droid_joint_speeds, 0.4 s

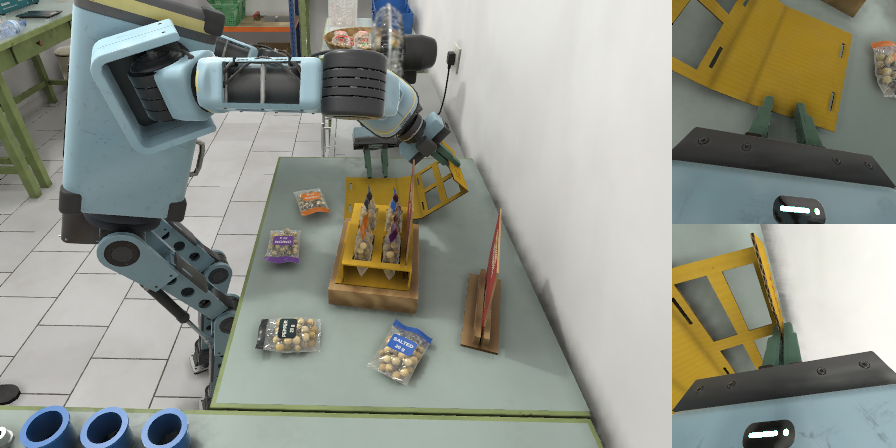R joints 122 44 -124 103 36 -66 17, 627 -325 102, 70 -33 -63, 57 -27 78, 2. L joints 85 -5 -74 48 101 -63 -68, 513 -169 18, -22 -68 -70, -95 30 0, 30. Torso joints 450. Base. Camera 28 -1054 605, 31 74 -60, 92 -39 -1

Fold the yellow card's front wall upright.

[-0.04, 0.07, 0.28, -0.13, 0.53, 0.04, -0.50, 1.00, -0.01, 0.00, 0.00, -0.01, 0.00, 0.00, -0.01, 0.72, 0.002, 0.000, 0.000, 0.000]
